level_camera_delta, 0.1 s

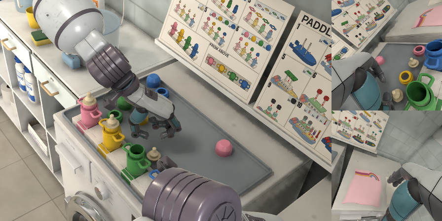R 160 609 327, 0 100 0, 97 0 26, 119, tips 21 -14 152, 30 130 154, 6 130 154. L 20 828 828, 0 100 0, -100 0 -8, 15, tips 24 -34 133, 26 -83 135, 9 -54 92. Camera 912, 4 66 75, 100 -6 0

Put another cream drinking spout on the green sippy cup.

R500500500i500500500m500500500 L502522500500500499499t500500500i500500500m500500500
